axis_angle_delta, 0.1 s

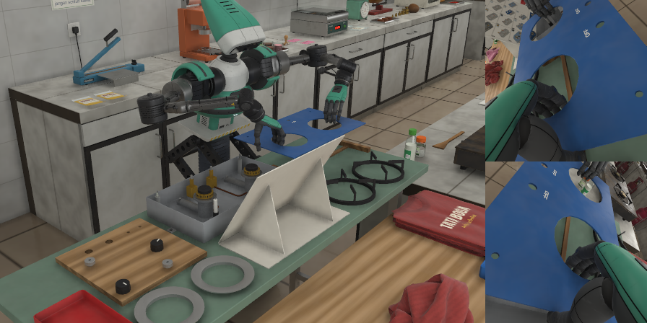R 451 -213 135, 0 0 -100, 22 97 0, 55, tips 15 11 124, 21 82 125, 4 80 125, -12 85 121, -27 80 109. L 455 203 135, 0 0 -100, -21 98 0, 55, tips 15 -10 124, 21 -80 125, 4 -79 125, -12 -84 122, -27 -78 109. Base. Camera 1608 -1655 872, -61 69 -40, 75 66 0

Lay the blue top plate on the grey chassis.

right position: 0.0 -0.1 0.1; rotation: 0.18 0.07 -0.98 0.4; gripper: 4.0; thumb: 0.3 1.6 -0.2; index: 0.0 -0.8 -0.1; middle: 0.0 -0.2 0.0; ring: 0.0 -0.4 0.0; little: 0.0 -0.1 0.1
left position: 0.0 -0.1 0.2; rotation: 0.00 -0.42 0.91 0.2; gripper: 4.0; thumb: 0.2 -1.4 -0.1; index: 0.0 0.7 0.0; middle: 0.0 0.1 0.0; ring: 0.0 0.4 0.0; little: 0.0 0.1 0.0
base: 0.0 -4.2 -0.1
